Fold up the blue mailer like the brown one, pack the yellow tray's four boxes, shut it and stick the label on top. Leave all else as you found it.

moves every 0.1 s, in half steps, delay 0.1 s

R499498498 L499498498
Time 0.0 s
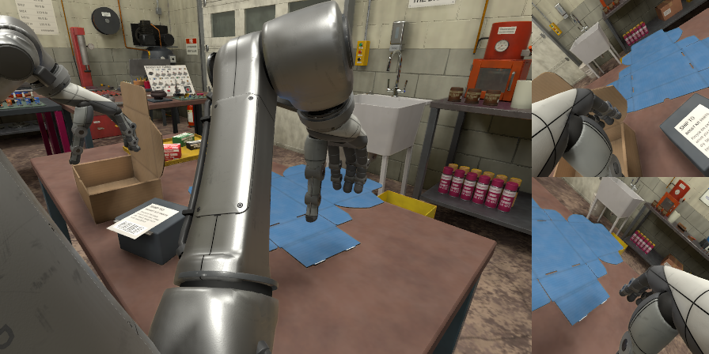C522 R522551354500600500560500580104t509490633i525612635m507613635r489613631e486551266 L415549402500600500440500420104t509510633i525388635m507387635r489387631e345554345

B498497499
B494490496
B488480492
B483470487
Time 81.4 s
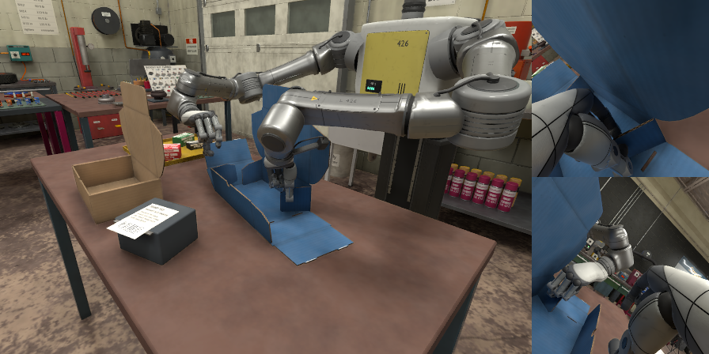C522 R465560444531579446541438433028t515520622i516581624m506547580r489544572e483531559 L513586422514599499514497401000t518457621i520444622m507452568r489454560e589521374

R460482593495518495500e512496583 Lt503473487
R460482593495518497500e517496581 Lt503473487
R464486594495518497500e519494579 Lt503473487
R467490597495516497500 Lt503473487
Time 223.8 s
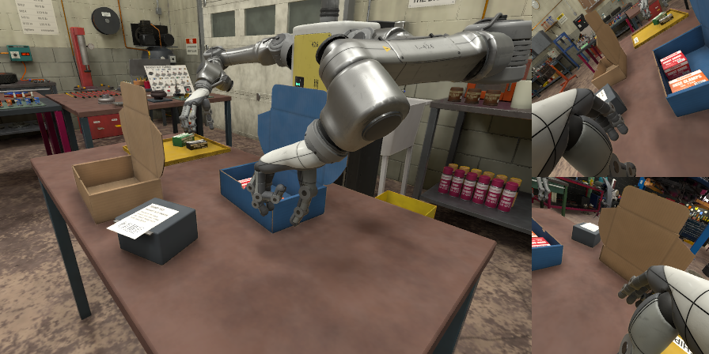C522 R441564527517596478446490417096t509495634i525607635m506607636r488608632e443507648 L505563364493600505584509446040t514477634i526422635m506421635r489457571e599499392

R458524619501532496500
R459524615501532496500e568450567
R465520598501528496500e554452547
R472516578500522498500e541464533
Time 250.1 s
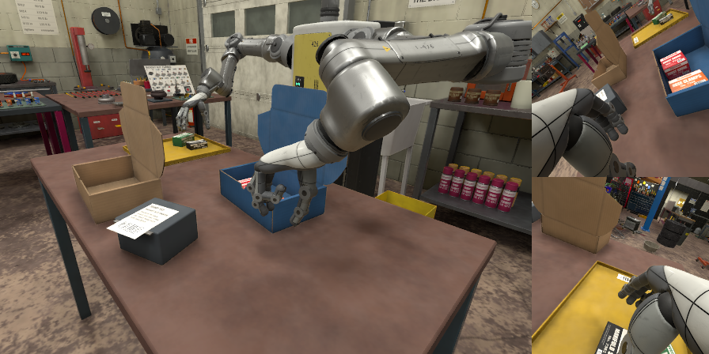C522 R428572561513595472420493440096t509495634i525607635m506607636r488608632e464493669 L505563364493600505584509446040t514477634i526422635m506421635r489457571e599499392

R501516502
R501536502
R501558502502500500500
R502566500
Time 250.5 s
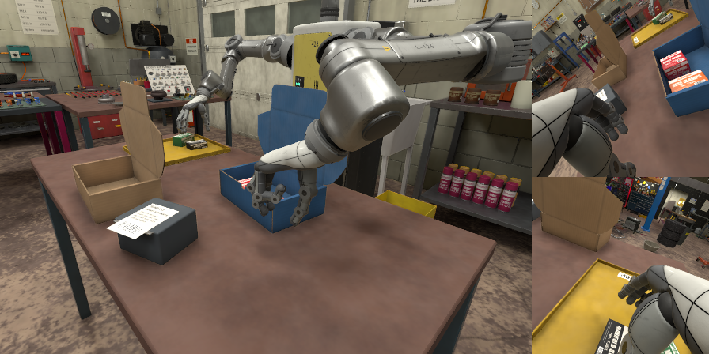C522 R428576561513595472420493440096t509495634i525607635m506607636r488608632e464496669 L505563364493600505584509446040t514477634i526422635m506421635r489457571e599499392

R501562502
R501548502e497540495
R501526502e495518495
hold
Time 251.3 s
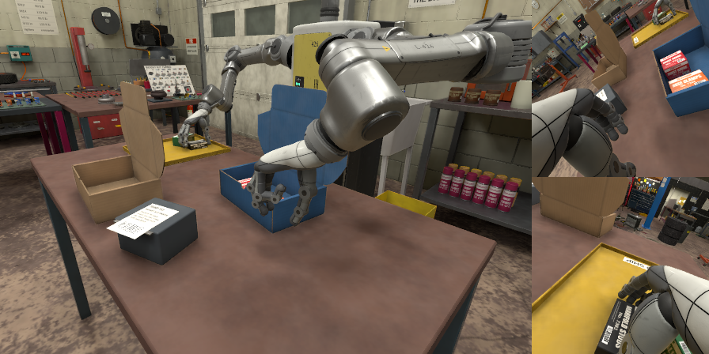C522 R428589561513595473420493440096t509495634i525607635m506607636r488608632e463507668 L505563364493600505584509446040t514477634i526422635m506421635r489457571e599499392

R501436502
R501422502
R501424502
R501452502
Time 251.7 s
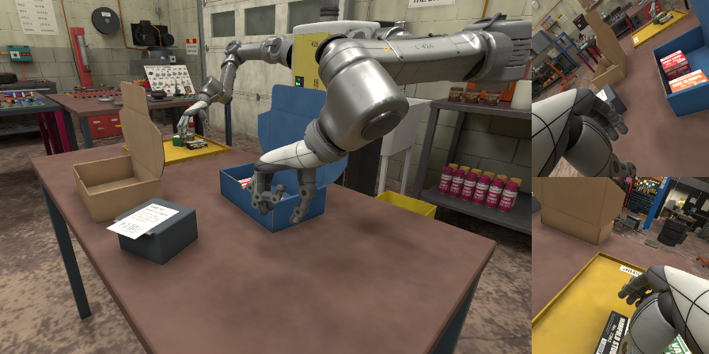C522 R428579561512595473420493440096t509495634i525607635m506607636r488608632e463498669 L505563364493600505584509446040t514477634i526422635m506421635r489457571e599499392

hold
hold
hold
hold
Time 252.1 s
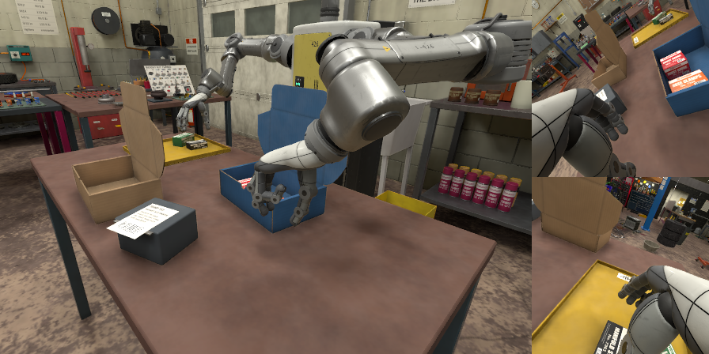C522 R428573561512595473420493440096t509495634i525607635m506607636r488608632e464493669 L505563364493600505584509446040t514477634i526422635m506421635r489457571e599499392

hold
R502516500
R502536500
R502554500
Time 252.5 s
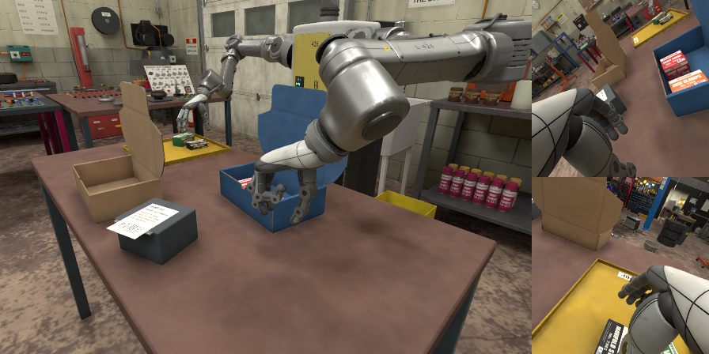C522 R428575561513595473420493440096t509495634i525607635m506607636r488608632e464494669 L506563364493600505584509446040t514477634i526422635m506421635r489457571e599499392

R501564502
R501558502
R501544502
R502524500
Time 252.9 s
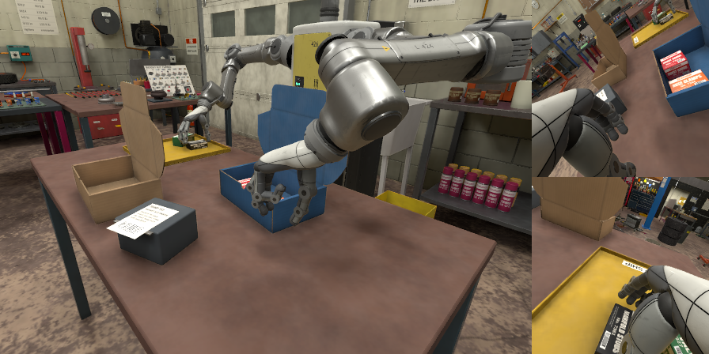C522 R428587561513595473420493440096t509495634i525607635m506607636r488608632e463505669 L505563364493600505584509446040t514477634i526422635m506421635r489457571e599499392

hold
hold
hold
R501468502
R501436502
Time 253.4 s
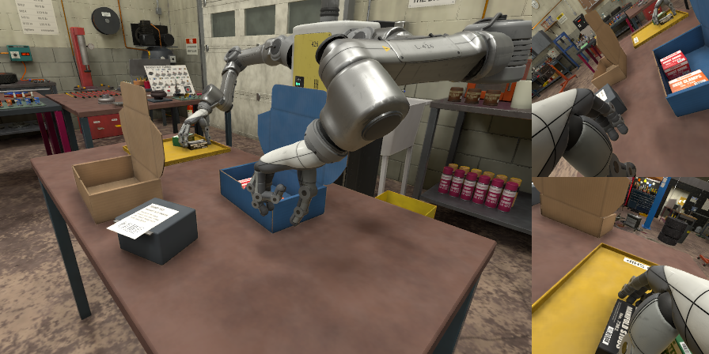C522 R428589561513595473420493440096t509495634i525607635m506607636r488608632e463508668 L505563364493600505584509446040t514477634i526422635m506421635r489457571e599499392

R501418502
R502424500
R502452500
R501482502
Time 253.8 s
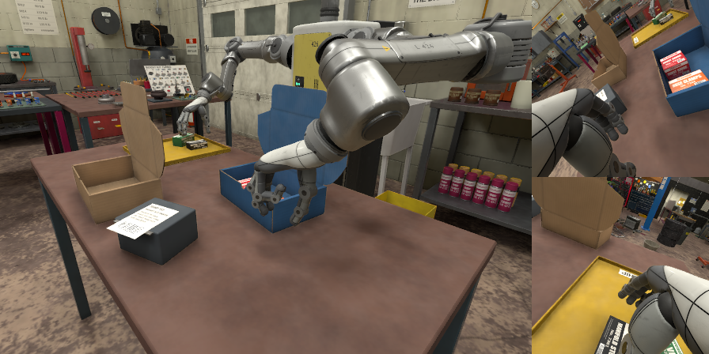C522 R428575561512595473420493440096t509495634i525607635m506607636r488608632e464495669 L505563364493600505584509446040t514477634i526422635m506421635r489457571e599499392

hold
R500500502
R500502502
R501516502
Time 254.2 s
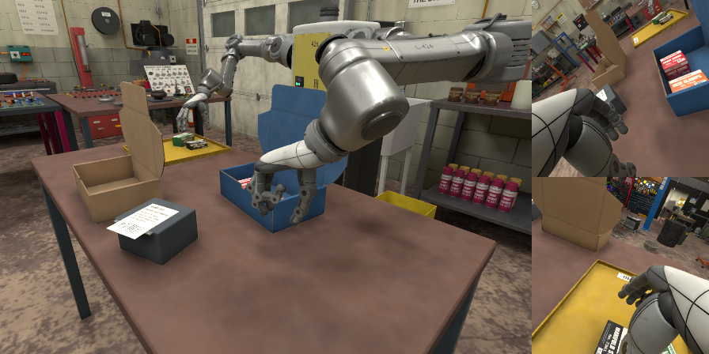C522 R428573561513595473420493440096t509495634i525607635m506607636r488608632e464493669 L505563364493600505584509446040t514477634i526422635m506421635r489457571e599499392

R501534502e492526498
R501554502e491546494
R500564500498498501500e492556492
R500560500e496556493
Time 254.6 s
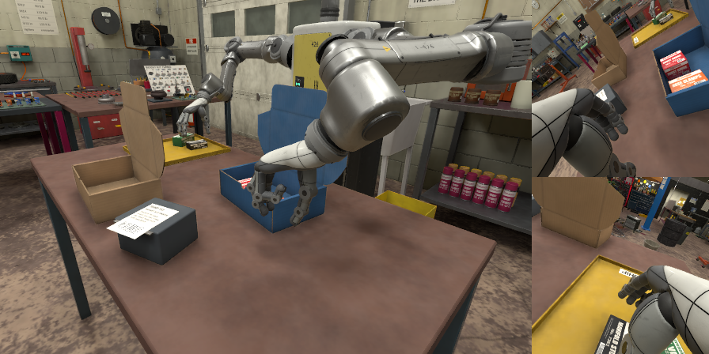C522 R428579561513595473421493440096t509495634i525607635m506607636r488608632e463499669 L505563364493600505584509446040t514477634i526422635m506421635r489457571e599499392

R501546502500500500500e499544496
R501524502
hold
hold
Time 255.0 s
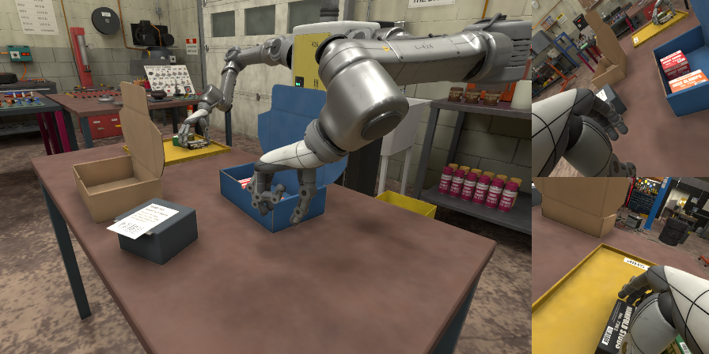C522 R428589561513595473421493439096t509495634i525607635m506607636r488608632e463507668 L505563364493600505584509446040t514477634i526422635m506421635r489457571e599499392

hold
R501466502
R501434502
R501420502
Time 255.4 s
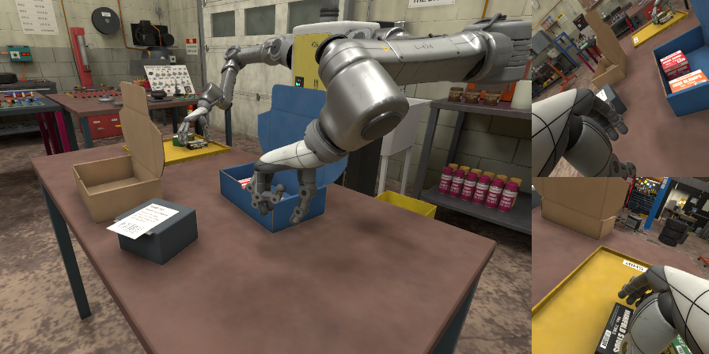C522 R427585561512595473421493439096t509495634i525607635m506607636r488608632e463505668 L505563364493600505584509446040t514477634i526422635m506421635r489457571e599499392

R504426501
R504452501
R501482502
hold
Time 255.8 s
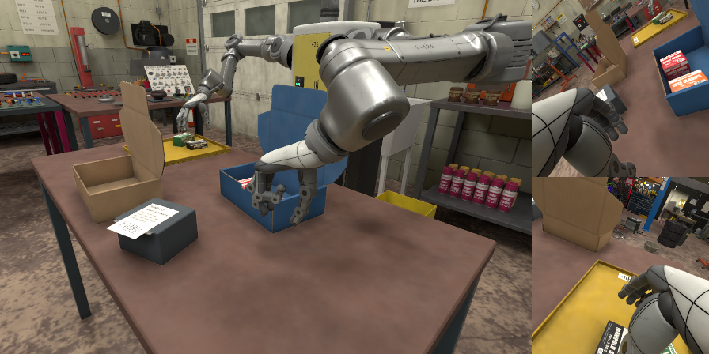C522 R428573561512595473421493439096t509495634i525607635m506607636r488608632e464493669 L506563364493600505584509446040t514477634i526422635m506421635r489457571e599499392

hold
hold
hold
R502516500
R502536500
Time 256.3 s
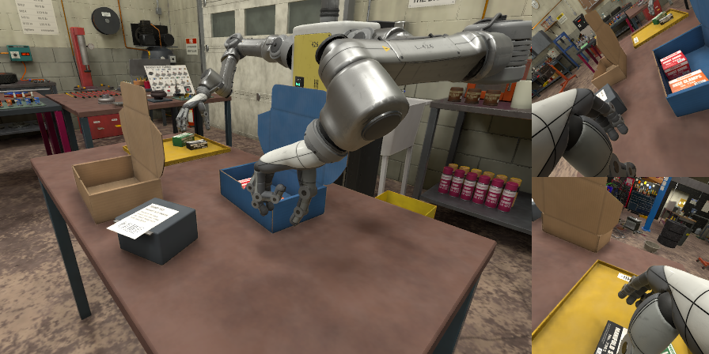C522 R428573561512595473421493439096t509495634i525607635m506607636r488608632e464493669 L505563364493600505584509446040t514477634i526422635m506421635r489457571e599499392

R501554502
R501562502
R501558502
R501544502
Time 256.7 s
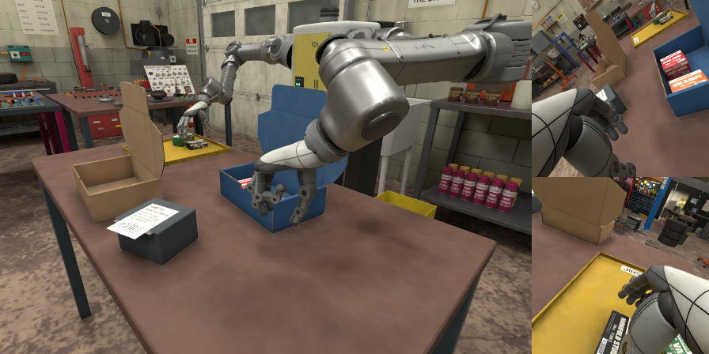C522 R428583561513595473421493439096t509495634i525607635m506607636r488608632e463502669 L505563364493600505584509446040t514477634i526422635m506421635r489457571e599499392

R502524500
hold
hold
hold
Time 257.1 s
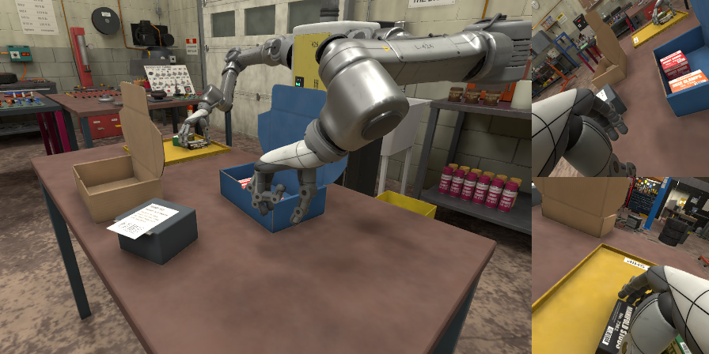C522 R428589561513595473421493439096t509495634i525607635m506607636r488608632e464508668 L505563364493600505584509446040t514477634i526422635m506421635r489457571e599499392

R501466502
R501434502e496442501
R501420502e497424503
R501426502
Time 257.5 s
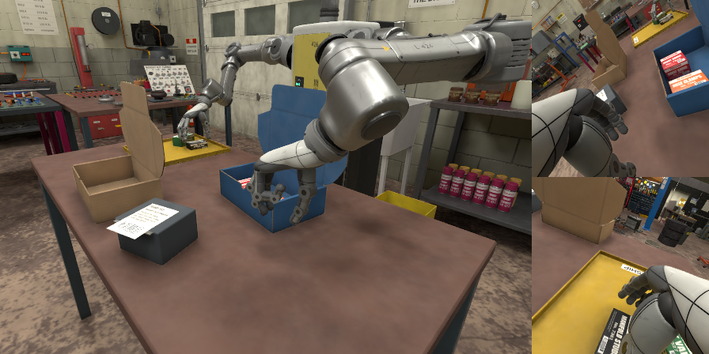C522 R428581561512595473421493439096t509495634i525607635m506607636r488608632e463502669 L505563364493600505584509446040t514477634i526422635m506421635r489457571e599499392

R501452502
hold
R501498502
hold
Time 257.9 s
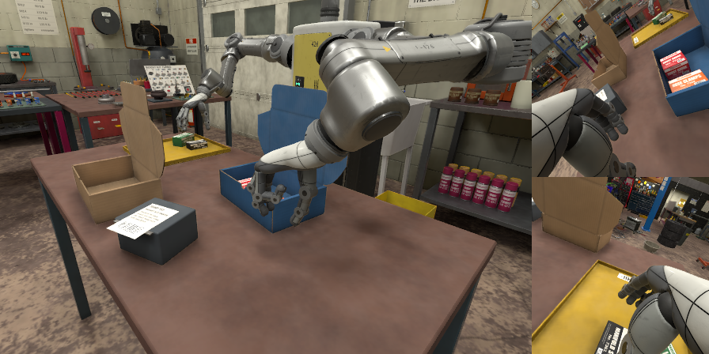C522 R428573561512595473421493439096t509495634i525607635m506607636r488608632e464492669 L505563364493600505584509446040t514477634i526422635m506421635r489457571e599499392

R501502502
R500516502
R500534500
R501554502
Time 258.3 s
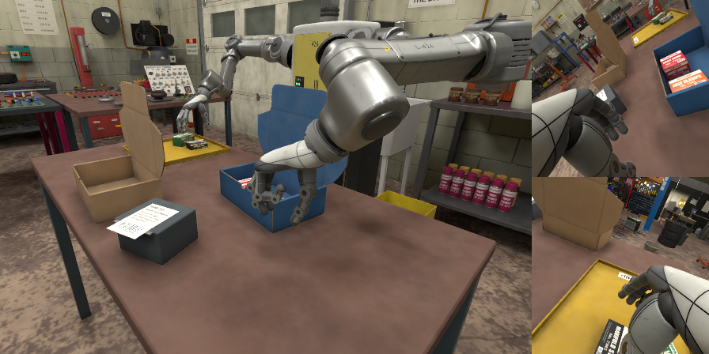C522 R428575561512595473421493439096t509495634i525607635m506607636r488608632e464494669 L505563364493600505584509446040t514477634i526422635m506421635r489457571e599499392

R501562502
R501558502
R502546500
R502526500
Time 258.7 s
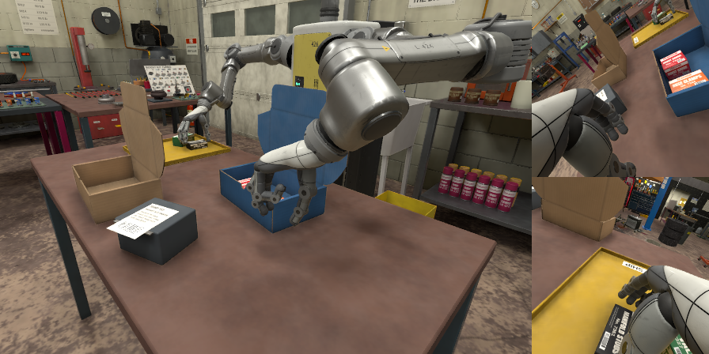C522 R428587561513595473421493439096t509495634i525607635m506607636r488608632e463504669 L505563364493600505584509446040t514477634i526422635m506421635r489457571e599499392

hold
hold
hold
R501466502
R501432502
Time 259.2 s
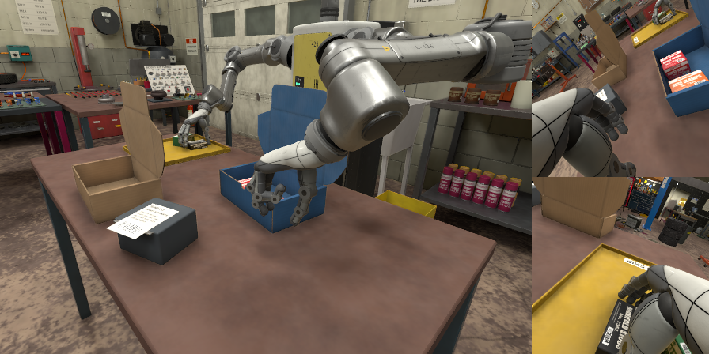C522 R428589561512595473421493439096t509495634i525607635m506607636r488608632e463508668 L505563364493600505584509446040t514477634i526422635m506421635r489457571e599499392

R501414502
R501420502
R501450502
R502482500
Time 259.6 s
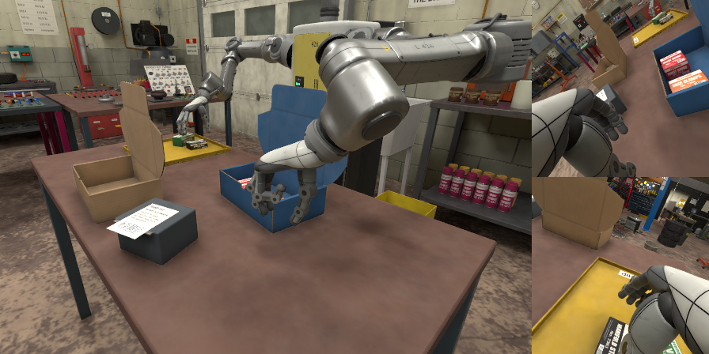C522 R427574561512595473421493439096t509495634i525607635m506607636r488608632e464494669 L505563364493600505584509446040t514477634i526422635m506421635r489457571e599499392

hold
R501500502
R501502502
R501516502
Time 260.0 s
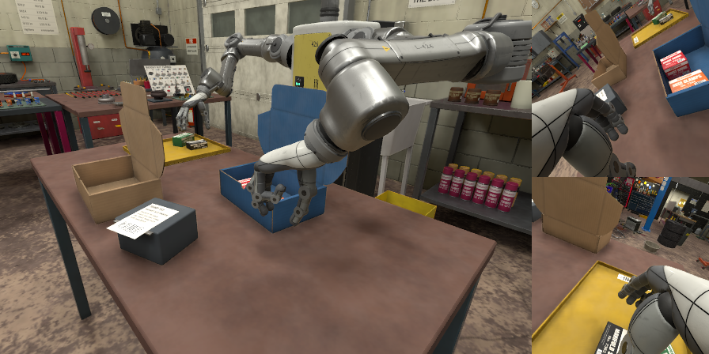C522 R428572561513595473421493439096t509495634i525607635m506607636r488608632e464492669 L505563364493600505584509446040t514477634i526422635m506421635r489457571e599499392

R501536502
R500556502e491548494
R501566502500502500500e492558492
R501562502e496558493
